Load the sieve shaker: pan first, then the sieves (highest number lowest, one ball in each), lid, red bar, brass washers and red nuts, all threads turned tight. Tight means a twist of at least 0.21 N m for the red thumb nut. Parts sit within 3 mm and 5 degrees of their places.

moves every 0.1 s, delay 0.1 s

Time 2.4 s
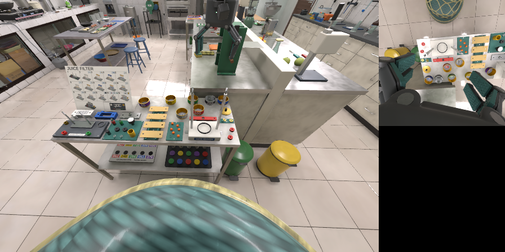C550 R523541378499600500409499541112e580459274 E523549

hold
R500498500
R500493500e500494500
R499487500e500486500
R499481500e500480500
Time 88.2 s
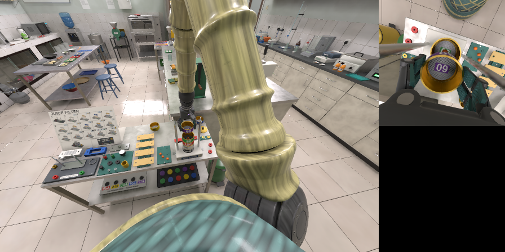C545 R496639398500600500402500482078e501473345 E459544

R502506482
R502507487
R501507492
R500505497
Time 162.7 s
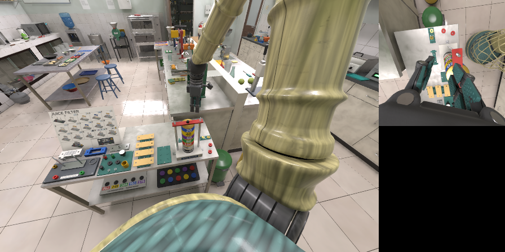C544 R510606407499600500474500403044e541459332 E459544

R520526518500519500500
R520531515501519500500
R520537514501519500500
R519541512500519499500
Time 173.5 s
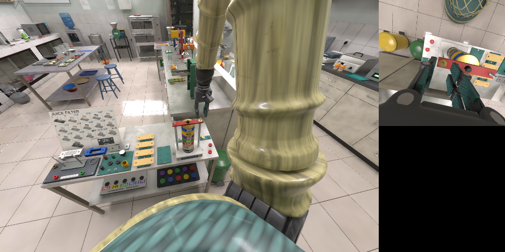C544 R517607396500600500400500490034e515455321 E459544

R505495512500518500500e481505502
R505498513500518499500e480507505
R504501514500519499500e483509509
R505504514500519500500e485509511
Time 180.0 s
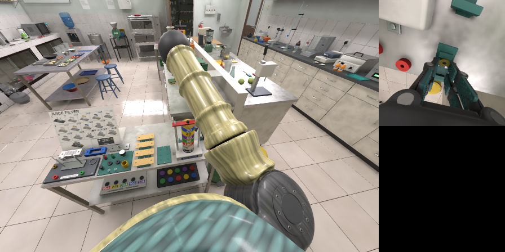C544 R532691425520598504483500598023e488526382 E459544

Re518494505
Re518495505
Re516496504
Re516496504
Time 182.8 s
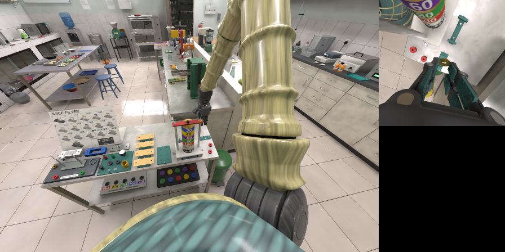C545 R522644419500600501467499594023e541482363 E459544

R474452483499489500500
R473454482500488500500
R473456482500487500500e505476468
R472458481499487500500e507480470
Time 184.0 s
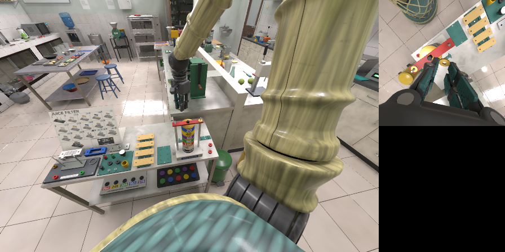C544 R488596396500600500424500565023e544457328 E459544

R487498491501495499500
R494505496505497496500
R499511500510499494500e460493483
R499512500512500492500e450494478
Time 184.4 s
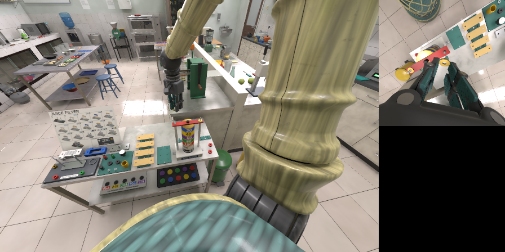C545 R482595393503600504419500559023e537455324 E459544

R500512499512500491500
R500512500512500491500
R501511501512500492500
R501511501512500492500
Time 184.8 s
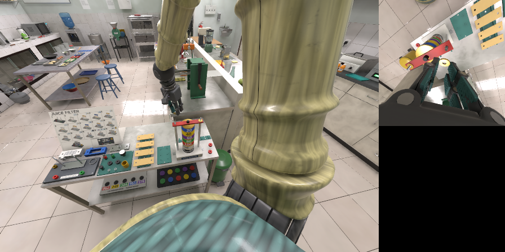C544 R482601393515597521419500559023e514453315 E459544

R501511500512500491500
R500512500512500491500
R500510500511500492500e438521471
R500505500e467513484
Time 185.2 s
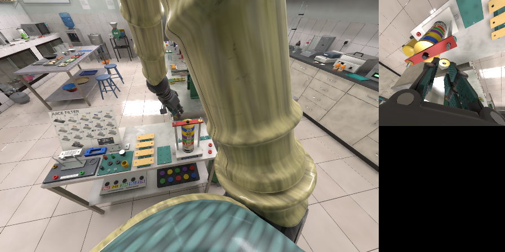C544 R483606394527589537419500559023e484459302 E459544

R501501500502500499500e490504495
hold
hold
hold
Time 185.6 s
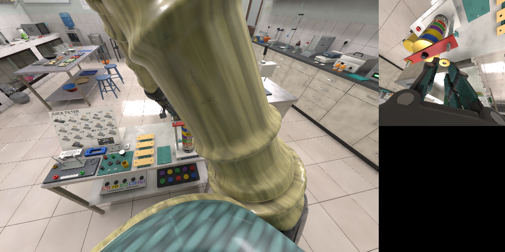C544 R482608394530586542419500559023e475462297 E459544

hold
hold
hold
hold
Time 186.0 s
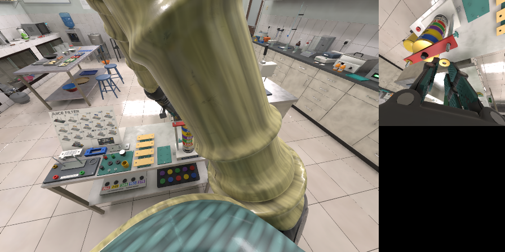C544 R482608394530586542419500559023e476462298 E459544

hold
hold
R500501499
R499502497e500500499
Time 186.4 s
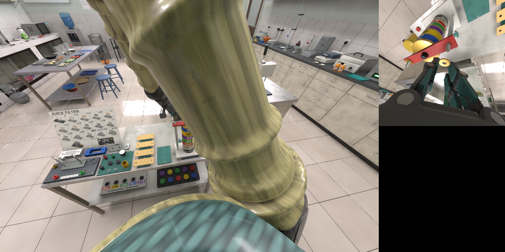C544 R483608394530586542419500559023e476462298 E459544

R497502495e500500499
R497502495e501500500
R497502495e501500500
R497502496e501500500
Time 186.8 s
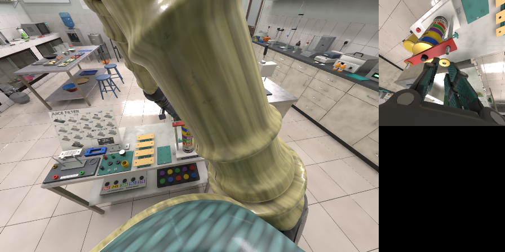C544 R482608392530586542419500559023e475462297 E459544

R497502496e501499500
R497502495e501499501
R497502495e500500501
R497503497e500501501
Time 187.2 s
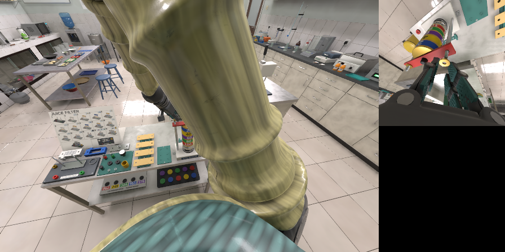C544 R480609390530586542419500559023e476462297 E459544

R498505498e499502503
R499505499e498502504
R500505500e497502504
R500506500e497503505
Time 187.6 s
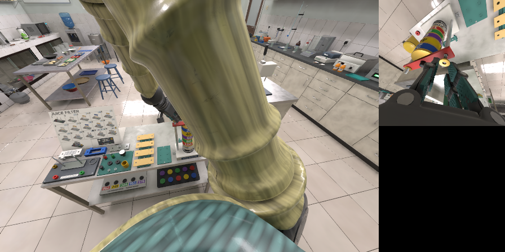C544 R480611389530586542419500559023e475463298 E459544

R500506499e497503504
R500505499e497503504
R500505500e497503504
R500505500e497503504
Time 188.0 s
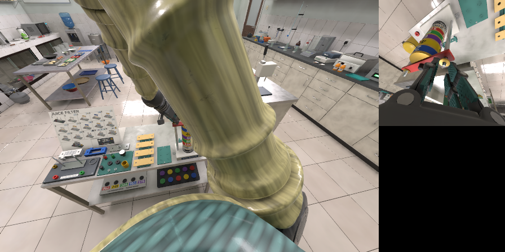C544 R480614389530586542419500559023e474464300 E459544

R500504500e497503503
Re498502501
R500501499e500501501
Re500500501
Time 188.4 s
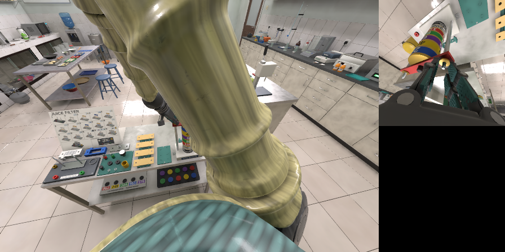C544 R480616389530586542419500559023e473465301 E459544

hold
hold
hold
hold
R500500500500500500511
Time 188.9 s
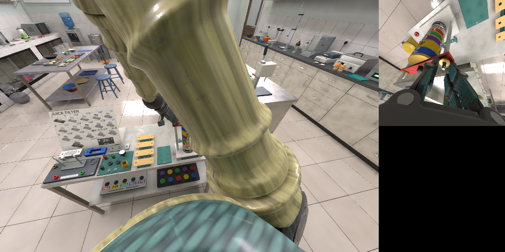C544 R480616389530586542419500559023e473465301 E459544

hold
hold
hold
hold
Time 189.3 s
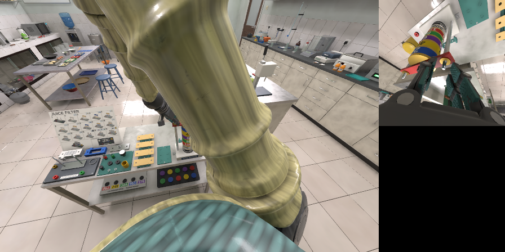C544 R480616389530586542419500559034e473465301 E459544

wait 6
R500500501
hold
hold
hold
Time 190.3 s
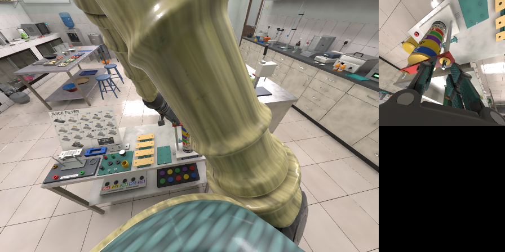C544 R480616390530586542419500559034e473465302 E459544

R500495499
R500488499
R500481500e520488494
R501477500e529484496
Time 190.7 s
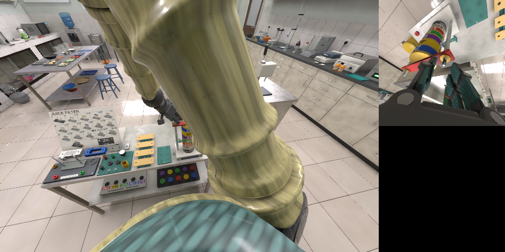C544 R480613389530586542419500559034e475463300 E459544

R500478500495500503500e549480512
R499482499491500507500e568478528
R500485500488500509500e576483535
R500486500488500509500e576490534
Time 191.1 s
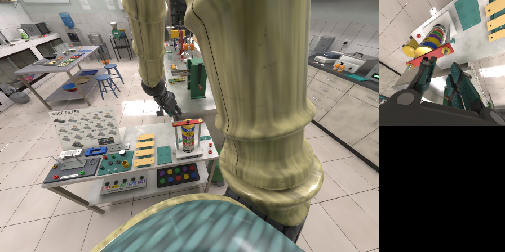C544 R480604389525591534419500559034e495455305 E459544

R499485499488500508500
R498484498488500508500
R498484499488500509500
R500484499488500509500
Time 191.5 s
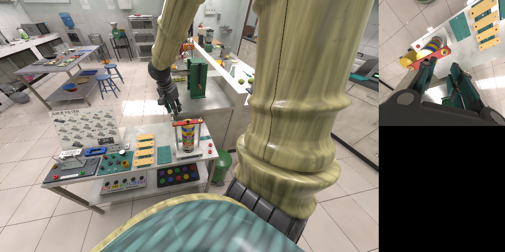C544 R479597389512598518419500559034e526453318 E459544

R500484499488500508500
R499485499488500508500e552514524
R504488498493497505500e540511515
R510491498497494501500e522503500
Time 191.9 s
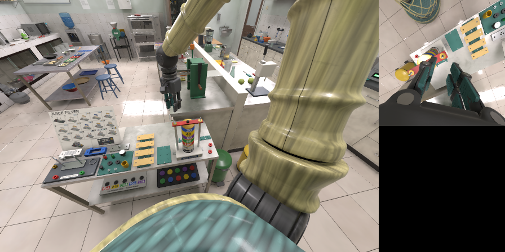C544 R479590388500600501419500558034e550457327 E459544

R511495495498493499500e486489480
R509497496499494500500e453479463
R506497498501495500500e449480462
R507498499502496500500e469489475
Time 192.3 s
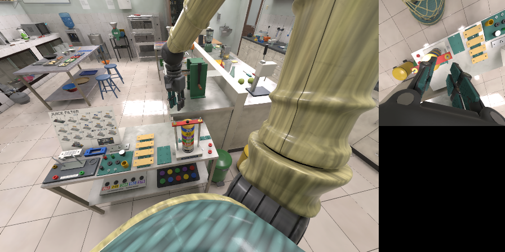C544 R484588387500600499413500550034e547454321 E459544

R512500500501495500500e484495484
R520502499500490500500e481495482
R525505496499486500500e475494479
R527507493500483499500e479495483
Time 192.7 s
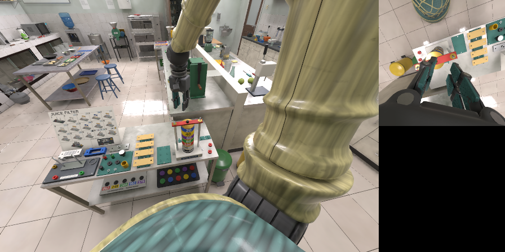C545 R490589387499600500408499539034e535450311 E459544

R530511493500482499500e489498491
R534517495500481500500e500500500
R536522496500481500500e507502507
R533525495500481500500e511504513
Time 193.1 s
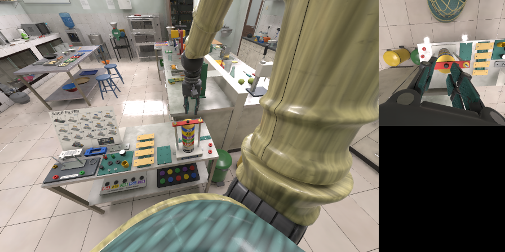C544 R504595385499600500401499513034e532449307 E459544

R532528494500481500500e517506519
R532533494500481499500e522509527
R531538496500481499500e522512531
R529542496500482500500e519515536
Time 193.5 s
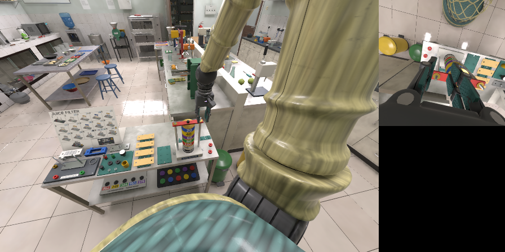C544 R518608383500600500401500485034e540451316 E459544

R527544496500482500500e515518539
R524547497500483500500e509522543
R521549499501484500500e504526546
R519551500501485499500e499529549
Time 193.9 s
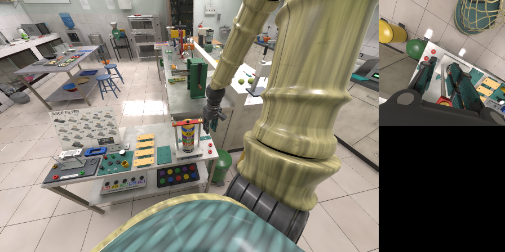C544 R530628381499600500408499460034e548459333 E459544

R515552501500487499500e494533550
R512553503500488500500e489538551
R509553505501489500500e485541550
R507553506501490500500e483544548
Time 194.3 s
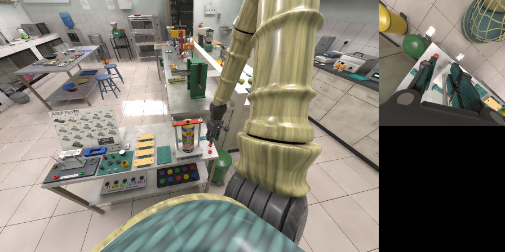C544 R536651382500600500418500443034e547474354 E459544

R505553507500492500512
R503550509500493500500
R501547509501494500500
R499540508501496500500
